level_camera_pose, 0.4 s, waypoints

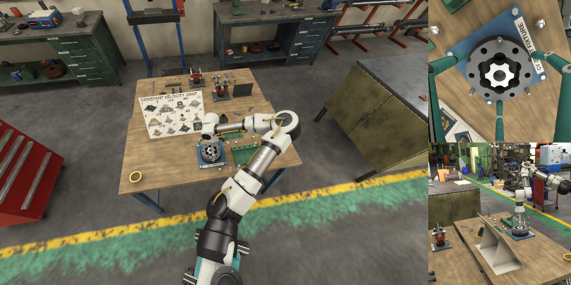R -21 928 551, -1 100 -1, -77 -2 -64, 136, tips 0 -75 199, 64 37 199, -64 37 200. Base. Head -76 56. Camera 986, 0 83 55, 100 0 0
R495732388499600499423498436136t500500500i500500500m500500500 B500500500 E500500

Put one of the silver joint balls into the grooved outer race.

R500719392499600499423498436132t500503500i497498500m502499500
